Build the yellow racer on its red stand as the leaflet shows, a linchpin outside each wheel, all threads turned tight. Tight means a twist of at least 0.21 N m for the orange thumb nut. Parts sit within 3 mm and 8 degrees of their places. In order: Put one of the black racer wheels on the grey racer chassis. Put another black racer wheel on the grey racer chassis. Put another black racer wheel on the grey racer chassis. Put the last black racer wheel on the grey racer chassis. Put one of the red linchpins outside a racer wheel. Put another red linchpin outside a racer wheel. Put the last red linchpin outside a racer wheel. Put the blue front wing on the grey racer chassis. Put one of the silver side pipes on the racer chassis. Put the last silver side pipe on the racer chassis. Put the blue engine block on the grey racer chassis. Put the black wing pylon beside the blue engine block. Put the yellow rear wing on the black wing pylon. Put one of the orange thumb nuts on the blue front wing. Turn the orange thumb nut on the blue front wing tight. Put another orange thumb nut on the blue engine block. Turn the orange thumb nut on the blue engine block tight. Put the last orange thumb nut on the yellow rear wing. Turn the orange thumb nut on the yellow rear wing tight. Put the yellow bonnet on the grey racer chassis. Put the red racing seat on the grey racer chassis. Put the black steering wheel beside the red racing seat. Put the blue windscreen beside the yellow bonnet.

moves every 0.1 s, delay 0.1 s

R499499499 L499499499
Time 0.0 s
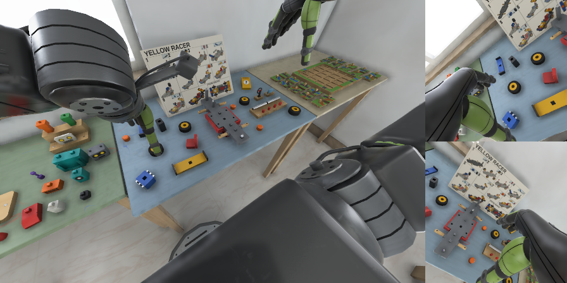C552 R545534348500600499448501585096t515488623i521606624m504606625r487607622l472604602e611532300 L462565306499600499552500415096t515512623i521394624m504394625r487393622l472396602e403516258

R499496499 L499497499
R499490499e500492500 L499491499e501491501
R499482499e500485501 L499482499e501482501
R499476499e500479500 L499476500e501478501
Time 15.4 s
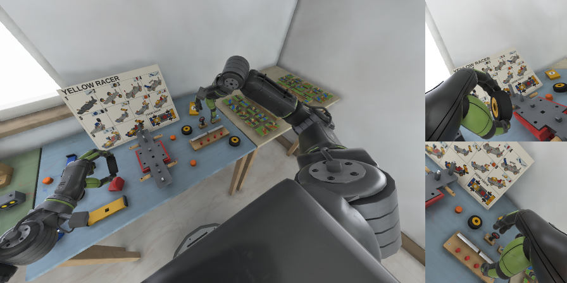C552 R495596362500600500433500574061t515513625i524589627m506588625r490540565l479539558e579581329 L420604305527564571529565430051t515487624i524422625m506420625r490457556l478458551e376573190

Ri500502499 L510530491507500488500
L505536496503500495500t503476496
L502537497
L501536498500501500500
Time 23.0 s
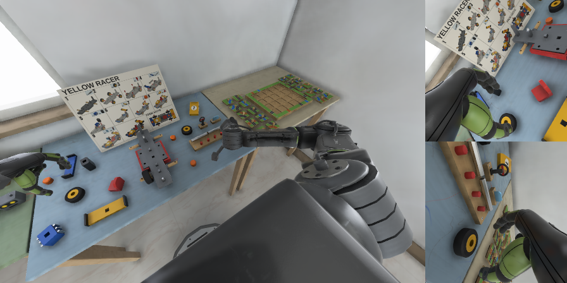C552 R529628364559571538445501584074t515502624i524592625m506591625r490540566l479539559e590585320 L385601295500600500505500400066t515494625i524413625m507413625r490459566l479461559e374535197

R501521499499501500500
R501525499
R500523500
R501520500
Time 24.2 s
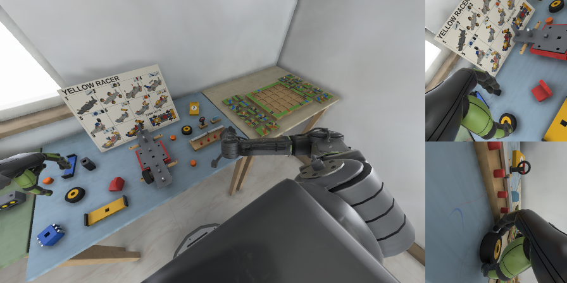C552 R529642364559572537446501584054t515513624i523582625m506582625r490540566l479539559e588591317 L385601295500600500505500400066t515494625i524413625m507413625r490459566l479461559e374535197

Rt501515499i500494500m500494499r500500498l500500499
Rt502530494i500487499m500487497r500500497l501500497
Rt503537490i499481498m500482495
Rt502534490i499481497m500481495r500500497l501501497
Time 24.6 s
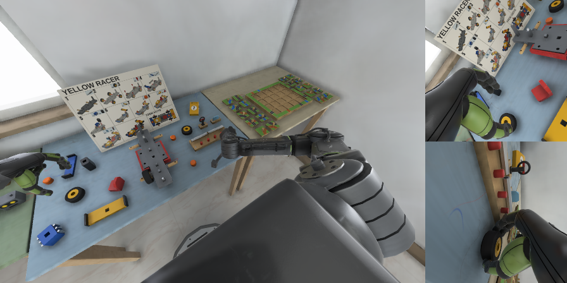C552 R529642364559572537446501584051t516517624i523582625m506582625r490540563l479539557e588591317 L385601295500600500505500400066t515494625i524413625m507413625r490459566l479461559e374535197

Rt502535490i499478497m500479495r500500497
Rt502532491i499480497m500480495l500500498
Rt502529493i500483498m500483496r500500497l500500498
R501498499t501523495i500487498m500487497l500500498
R500487497499499501500t501520496i500488499m500489498r500501497l500501498
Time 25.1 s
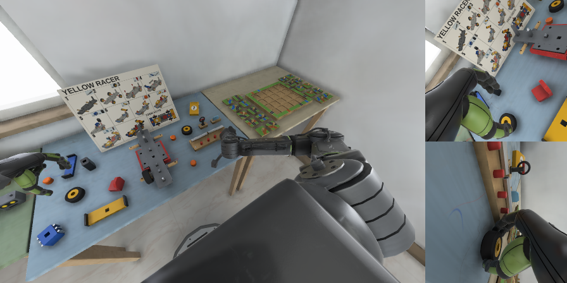C552 R529642364559572537446501584051t516516625i523581625m507582625r491540559l479540553e588591317 L385601295500600500505500400066t515494625i524413625m507413625r490459566l479461559e374535197

R495474495499498506500t501517497i499490499m499490498l500501498
R480471486496494518500t501516497i499491499r499501498
R465476476493489530500r499501499l500501499
R458481472491487537500t501521496i499489499m500488498e522478493
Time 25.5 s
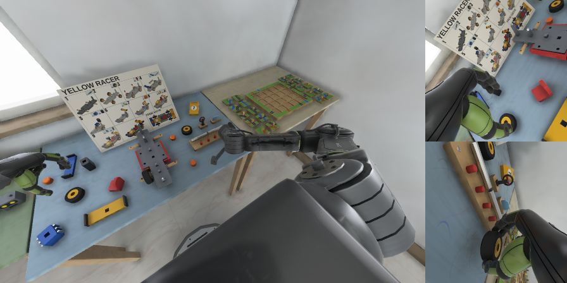C552 R519632358535586537439490579051t516515624i523581625m506581625r490541557l478541551e594585316 L385601295500600500505500400066t515494625i524413625m507413625r490459566l479461559e374535197

R455484471490486540500t501525495i499487499m500487497r500502499e522479491
R454487472490486541500t502527494i499486498m500486497e518488488
R454489472490486542500e513499486
R454490472490485542500i499487498
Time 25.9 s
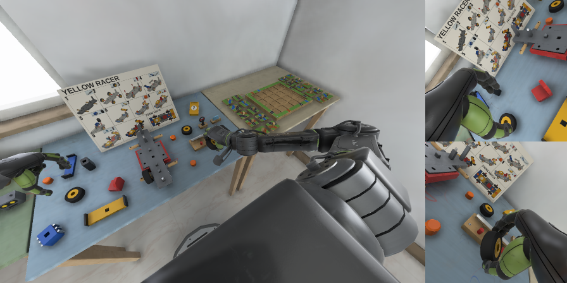C552 R496627346471592526438461569051t515515624i523580625m506581625r490543556l478542551e601580312 L385601295500600500505500400066t515494625i524413625m507413625r490459566l479461559e374535197

R454492473491485540500
R458496475492486537500t502525495i499488499m500487497
R463499478493488533500t502524496i499489499m500488498
R473508485495492525500t501523496m500489498
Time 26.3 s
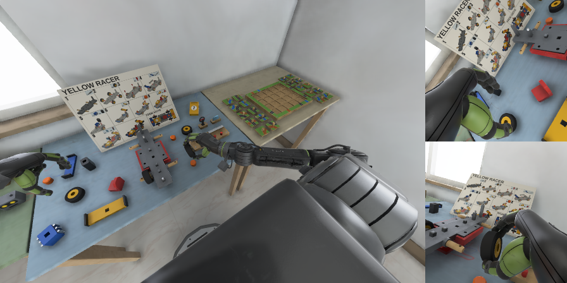C552 R475625335423564505453438563051t516515624i523581625m506581625r490543556l478542551e596602297 L385601295500600500505500400066t515494625i524413625m507413625r490459566l479461559e374535197

R484518492497495515500t501522496
R493516496498497507500i499490499
R498506498499499503500
hold
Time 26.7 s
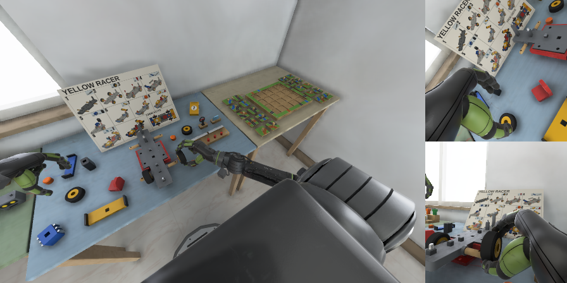C552 R470630332414552499459434563051t515515624i523581625m506581625r490543556l478542551e588615285 L385601295500600500505500400066t515494625i524413625m507413625r490459566l479461559e374535197

hold
R500504501500501500500
R500508502500502500500
hold
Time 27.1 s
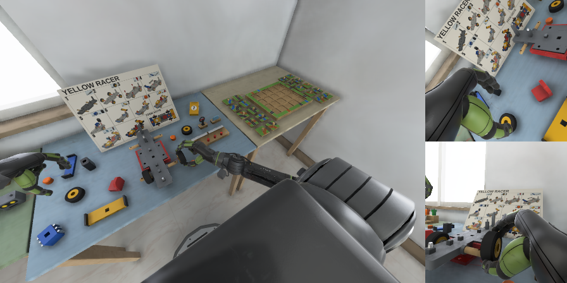C552 R470632333415552500460434564051t515515624i523581625m506581625r490543556l478542551e586616283 L385601295500600500505500400066t515494625i524413625m507413625r490459566l479461559e374535197

hold
hold
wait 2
R500499501
R500499502
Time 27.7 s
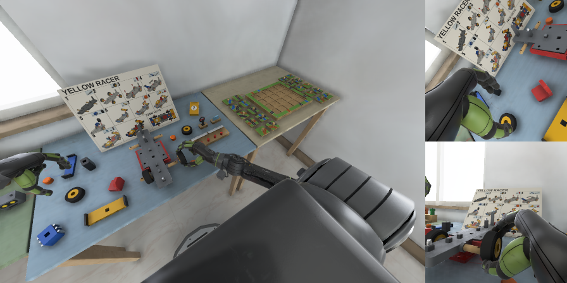C552 R470632333414552500460434564051t515515624i523581625m506581625r490543556l478542551e586616283 L385601295500600500505500400066t515494625i524413625m507413625r490459566l479461559e374535197

R501499501
hold
hold
R501506499
R500512498t502522496i499489499
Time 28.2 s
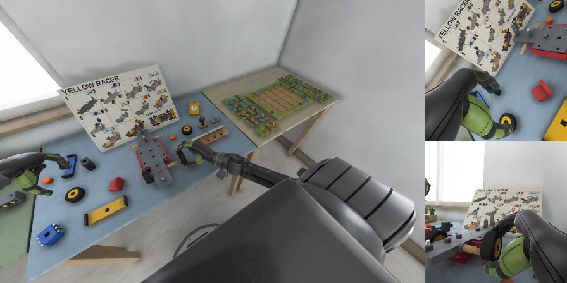C552 R470633333414552500460434564051t515515624i523581625m506581625r490543556l478542551e586617283 L385601295500600500505500400066t515494625i524413625m507413625r490459566l479461559e374535197

R498509497
R495502496
R494499496
R494499496
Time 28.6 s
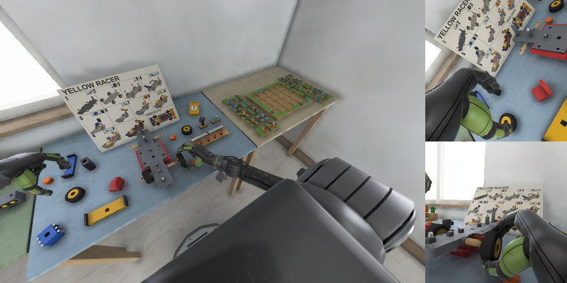C552 R469636332415552500460434564051t516515624i523581625m506581625r490543556l478542551e584618281 L385601295500600500505500400066t515494625i524413625m507413625r490459566l479461559e374535197

R494499495
R493499495
R491499494
R488500492
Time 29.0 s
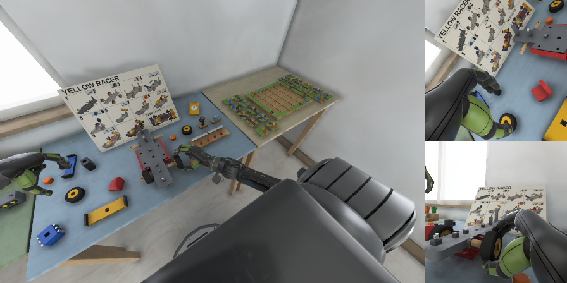C552 R465636330415552500460434564051t516515624i523581625m506581625r490543556l478542551e581620281 L385601295500600500505500400066t515494625i524413625m507413625r490459566l479461559e374535197

R486500491
R487499492
R492499495t502523496
hold
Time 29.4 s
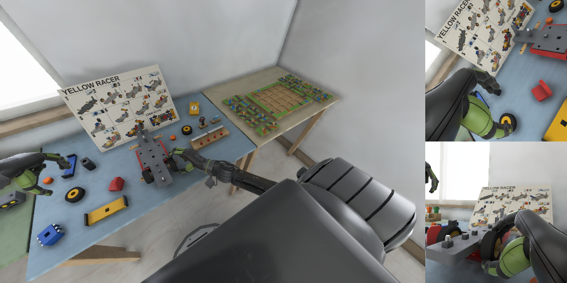C552 R459636326415552500460434564051t516515624i523581625m506581625r490543556l478542551e578622281 L385601295500600500505500400066t515494625i524413625m507413625r490459566l479461559e374535197

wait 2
Rt501518497i499492499m500491498
Rt500506500i500497500m500497500
Rt500499500i500501500m500501500
Rt500497500i500503500m500503500
Rt500496500i500505500m500505500
